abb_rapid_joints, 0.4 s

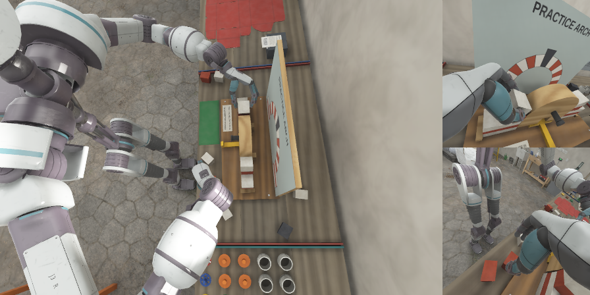R joints 93 65 -112 123 111 -57 -66, 381 -204 158, -10 -8 -99, -38 92 -4, 75, tips 21 10 153, 30 105 155, 5 106 155. L joints 17 51 -25 118 59 -41 51, 575 152 172, 1 -74 -67, -100 -1 0, 49, tips 21 -22 153, 30 -91 155, 5 -91 155. Torso joints 563. Base. Camera 557 -330 1024, -10 30 -95, 99 -2 -11
T_ROB_R: MoveAbsJ [93.4,64.6,-111.6,122.8,111.0,-56.8,-66.1], vmax, fine, tool0;
T_ROB_R: g_MoveTo 74.7;
T_ROB_R: Set_thumb [21.0,10.2,153.4];
T_ROB_R: Set_index [29.8,105.1,155.0];
T_ROB_R: Set_middle [5.4,105.6,154.5];
T_ROB_L: MoveAbsJ [17.0,50.7,-24.7,118.0,58.8,-40.7,50.7], vmax, fine, tool0;
T_ROB_L: g_MoveTo 48.5;
T_ROB_L: Set_thumb [21.4,-22.1,153.2];
T_ROB_L: Set_index [29.8,-90.8,154.8];
T_ROB_L: Set_middle [5.5,-91.3,154.7];
Set_torso [563.0];
Set_base [0.0,0.0,0.0];

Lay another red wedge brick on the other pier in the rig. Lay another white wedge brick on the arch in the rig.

T_ROB_R: MoveAbsJ [89.8,61.3,-114.8,113.8,114.3,-69.0,-85.6], vmax, fine, tool0;
T_ROB_R: g_MoveTo 74.9;
T_ROB_R: Set_thumb [20.9,10.3,153.4];
T_ROB_R: Set_index [29.8,105.3,155.0];
T_ROB_R: Set_middle [5.4,106.1,154.5];
T_ROB_L: MoveAbsJ [16.9,50.8,-24.6,118.1,58.9,-40.6,50.7], vmax, fine, tool0;
T_ROB_L: g_MoveTo 33.5;
T_ROB_L: Set_thumb [24.2,-42.1,150.1];
T_ROB_L: Set_index [29.7,-78.5,152.6];
T_ROB_L: Set_middle [5.7,-83.9,152.8];
Set_base [0.1,0.1,0.0];
